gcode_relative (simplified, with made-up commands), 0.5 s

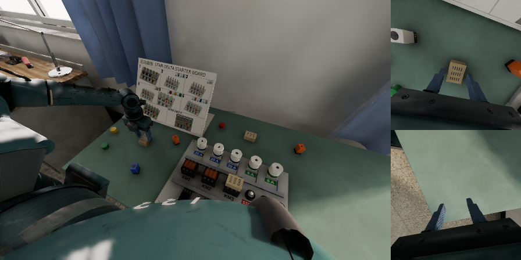R 300 -449 170, 0 1 -100, 100 0 0, 50. L 396 433 39, 1 -1 -100, 7 -100 1, 50. Base. Head 25 47. Camera 102 33 548, 62 29 -73, 42 -91 0

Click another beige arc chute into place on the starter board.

T2 G91 G1 X0.5 Y0.8 Z-19.8
